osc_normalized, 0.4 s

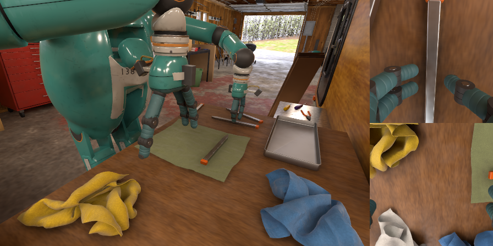R 453 -229 959, 0 0 -100, 0 100 0, 126, tips 0 -75 146, 12 74 147, -12 74 147. L 440 250 828, 1 0 -100, 6 -100 0, 30, tips 0 24 145, 12 -23 147, -12 -23 146. Base. Camera 655 -511 1138, -47 78 -41, 85 53 3

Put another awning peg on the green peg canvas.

[0.000, 0.000, 0.000, 0.000, 0.000, 0.000, -1.00, 0.000, 0.000, 0.000, 0.000, 0.000, 0.000, 0.000, 0.000, 0.000, 0.001, 0.001, -0.047, 0.000, 0.000, 0.000, 0.53, 0.000, 0.000, 0.000, 0.000, 0.000, 0.000, 0.000, 0.000, 0.000, 0.000, 0.000, 0.000]
